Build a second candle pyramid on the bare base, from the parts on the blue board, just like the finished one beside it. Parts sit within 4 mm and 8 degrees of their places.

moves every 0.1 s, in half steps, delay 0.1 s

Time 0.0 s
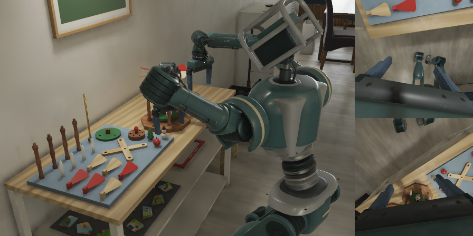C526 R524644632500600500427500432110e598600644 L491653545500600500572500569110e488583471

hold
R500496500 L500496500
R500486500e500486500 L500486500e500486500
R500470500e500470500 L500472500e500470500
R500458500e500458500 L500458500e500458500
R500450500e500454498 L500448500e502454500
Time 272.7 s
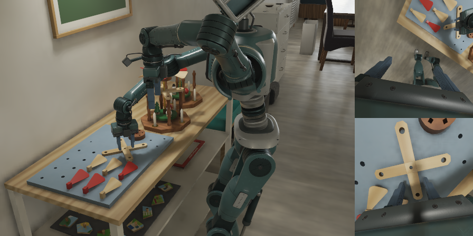C526 R439703601496599511594500535047e490623646 L480620531500600500511500599110e525551473

hold
R501516496
R503534494
R503540494
R500532498
R500518500
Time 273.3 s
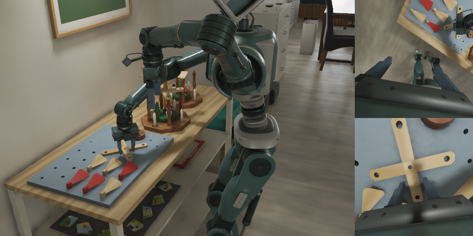C526 R440708600496599511594500535047e492625643 L480620531500600500511500599110e525551473

hold
hold
hold
R500500500500500500460
R500500500500500500460
R500500500500500500460
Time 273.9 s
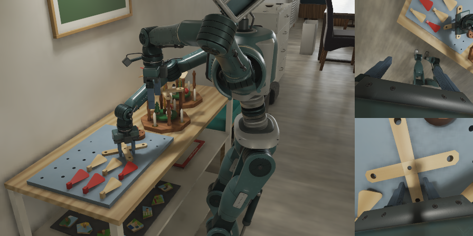C526 R440710600496599511594500535046e492627642 L480620531500600500511500599110e525551473

R500500500500500500462
hold
hold
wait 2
R500470500
R500438500
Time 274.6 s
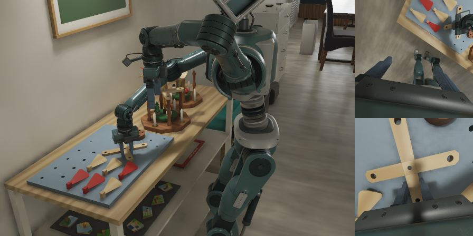C526 R440710600496599511594500535029e492627642 L480620531500600500511500599110e525551473

R498406502
R501388504
R503376510500498500500
R508376515500496500500
R511378525500494500500
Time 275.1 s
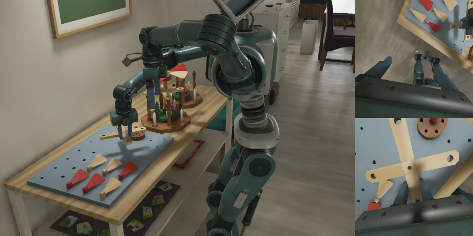C526 R440686601495599511594500535029e488614652 L480620531500600500511500599110e525551473

R514382534500492498500e500432550
R520386544500490498500
R523392554502488500500
R529400567502486500500
R532410577500482498500
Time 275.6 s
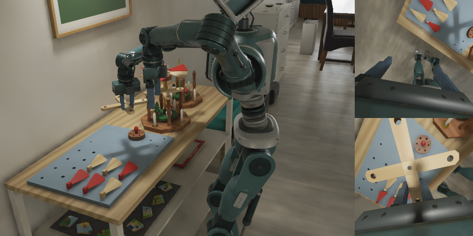C526 R444655611494599511591501542029e489597667 L480620531500600500511500599110e525551473

R537422588500480498500
R542434595500478500500
R545446601502478500500
R546452605502476498500
R546458607500476498500
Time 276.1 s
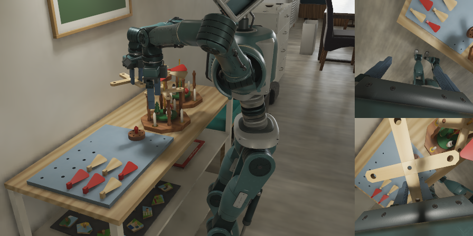C526 R455635634492599510581501558029e501588690 L480620531500600500511500599110e525551473

R546462609500476500500
R548468611502476500500
R548472611502474500500
R550476610500474498500
R550480610500476498500
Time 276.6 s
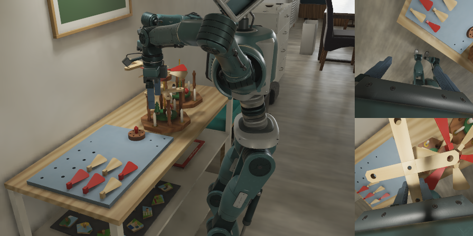C526 R467626663490599508566500575029e524587710 L480620531500600500511500599110e525551473

R551486612500476500500
R549490613502474500500
R551496612502474500500
R551498612502474500500
R551500612500474500500
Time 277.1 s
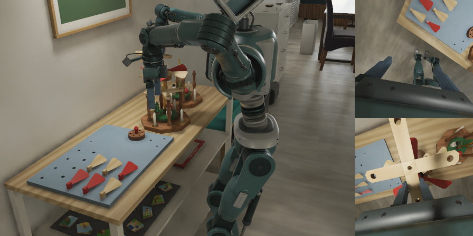C526 R480623693489599505547500588029e550591720 L480620531500600500511500599110e525551473

R551502612500474500500
R549502613500474500500
R549500613502474500500
R551500612502474500500
R551502612502474500500
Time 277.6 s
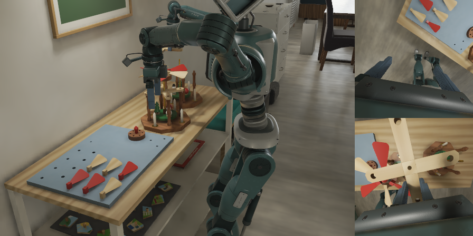C526 R493623723488599502525501597029e569595722 L480620531500600500511500599110e525551473

R551504612500474500500e528508496
R551504612502474500500e516508498
R551506612502474500500e506504499
R548510611502474502500e496498501
R548520609500474502500e486496502
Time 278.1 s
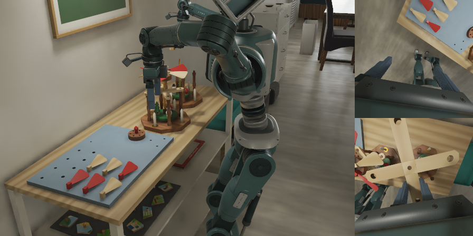C526 R506624753488599500502501600029e575596721 L480620531500600500511500599110e525551473

R546534605502474500500e476496503
R540560590502478500500e476498503
R530580573502482500500
R518582544502490500500
R504570518
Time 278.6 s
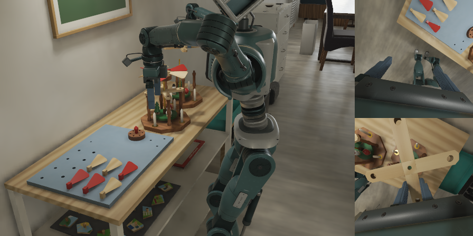C526 R518636778488599497482501598029e570595722 L480620531500600500511500599110e525551473

R500542502
hold
hold
hold
hold
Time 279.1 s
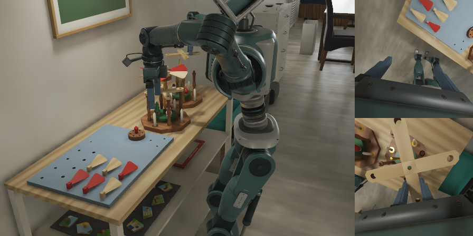C526 R519646780488599498480500598029e570596722 L480620531500600500511500599110e525551473

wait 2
R487500479
R477500459
R473498449500498500500
R478498452
R486500470
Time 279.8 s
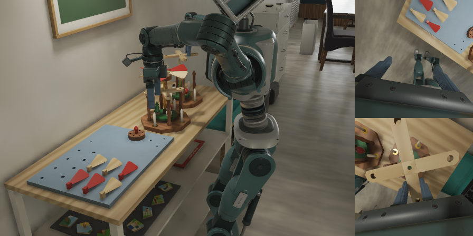C526 R515646773488599498480500598029e574596721 L480620531500600500511500599110e525551473

R495502489
R498504498
R500506498
R499506496
R500506498e502508500 Le500500500
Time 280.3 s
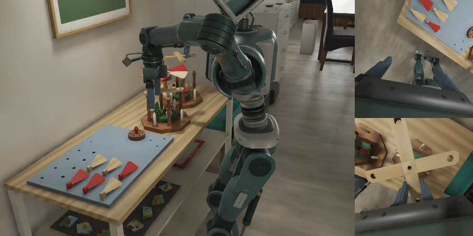C526 R513647769488599497480500598029e576596721 L480620531500600500511500599110e525551473

R500506498
R500504498
R501506496
R502506498
R500506500
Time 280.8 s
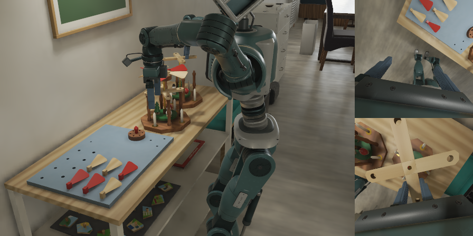C526 R513648768488599498480500598029e576597721 L480620531500600500511500599110e525551473

R500506500
hold
hold
hold
R500512502
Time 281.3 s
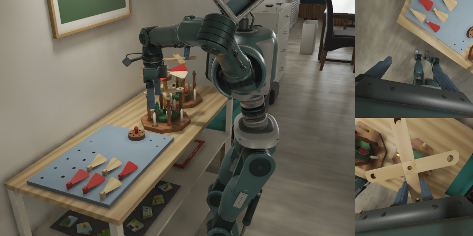C526 R513650768488599497480500598029e576597721 L480620531500600500511500599110e525551473

R502528502
R502548502
R500558502
R500562500
R500554500
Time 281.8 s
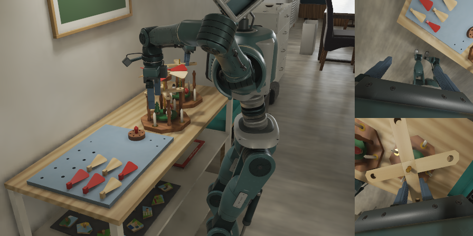C526 R513660769488599497480500598029e576597721 L480620531500600500511500599110e525551473

R500532500
hold
hold
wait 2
R500500500
R500502498
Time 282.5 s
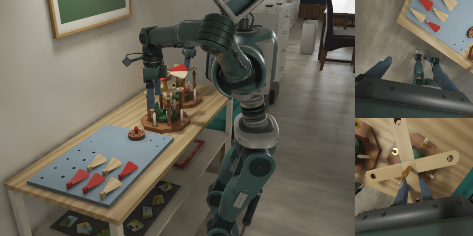C526 R513666769488599497480500598029e575597721 L480620531500600500511500599110e525551473

R502504498
R502506500
R500510500
R500512500
R500512500
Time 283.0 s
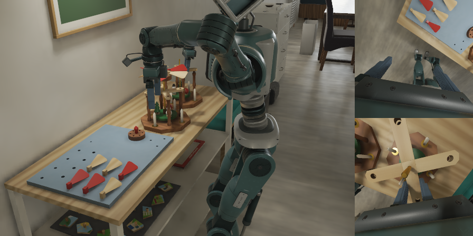C526 R513668768488599497480500598029e575597721 L480620531500600500511500599110e525551473

R500510500
R500510500
R500512500
R500512500
R500510500
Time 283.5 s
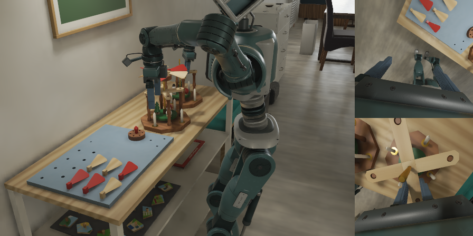C526 R513671769488599497480500598029e574597721 L480620531500600500511500599110e525551473

hold
hold
hold
R500500502500500500500
hold
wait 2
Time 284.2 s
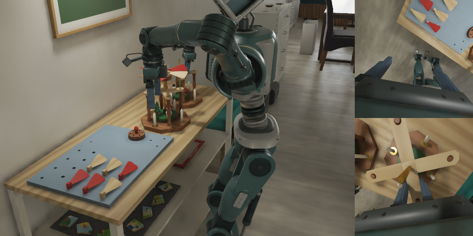C526 R513671769488599498480499598029e573597721 L480620531500600500511500599110e525551473

hold
R500504498500500500512
R500500498
R500478500
R500448500
R504418498
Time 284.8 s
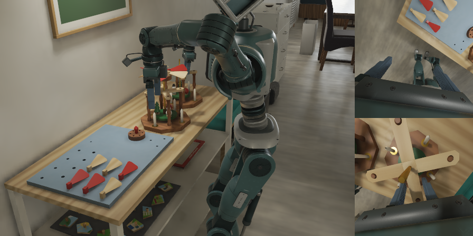C526 R513670769488599498480499598041e574597721 L480620531500600500511500599110e525551473

R507402495
R517396490
R528396486500500500497
R540400481
R545408476e535504491
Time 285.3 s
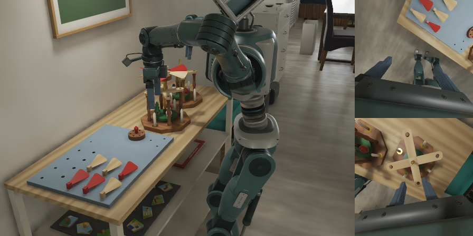C526 R517645767488599499480499598040e581596720 L480620531500600500511500599110e525551473

R544428478e531506490
R536448483e523504491
R519474490e511500495
R505492495e502502498
hold
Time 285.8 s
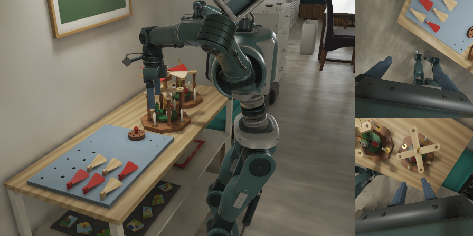C526 R527628762488599499480499598038e588597718 L480620531500600500511500599110e525551473

hold
hold
hold
B501501501
B503506505
B505512510
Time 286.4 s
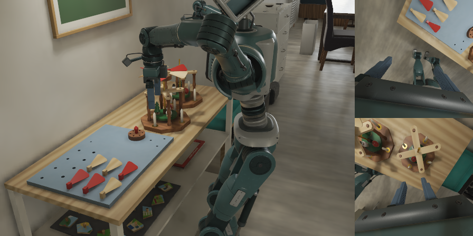C526 R526629762488599498480499598038e588597718 L480620531500600500511500599110e525551473

B508519515
B511524520
B513529524
B514533526
B515535528
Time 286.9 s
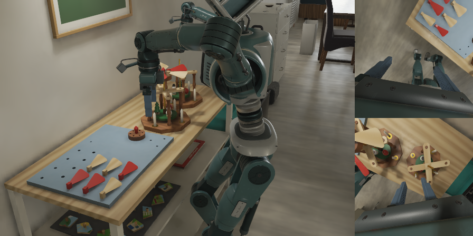C526 R508629747488599497473499596038e575597709 L477620514500600499504501600110e526551461

B516536529
B516536529
B515535528
B514532527
B512528524
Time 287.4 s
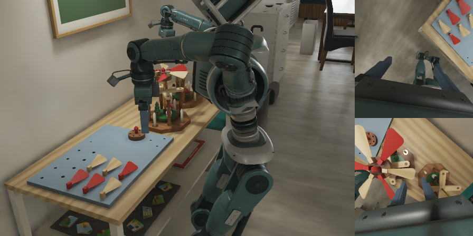C526 R481628721489599496463499593038e552597691 L475620486500600500493500600110e529551439

B510524519
B508518514
B506512510
hold
B503504504
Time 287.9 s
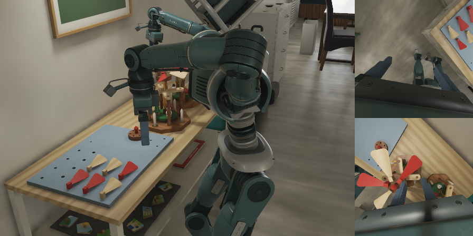C526 R468628706489599496458499591038e539597678 L476620471500600500488500599110e533551425

B508508509
B515516517
B522524524
B527530530
B530533534
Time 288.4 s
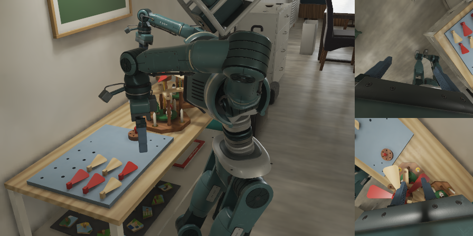C526 R453629694489599495453499588038e528597671 L474620459500600499482501598110e533551418

B532535536
B532535536
B530533534
B527530531
B523525526
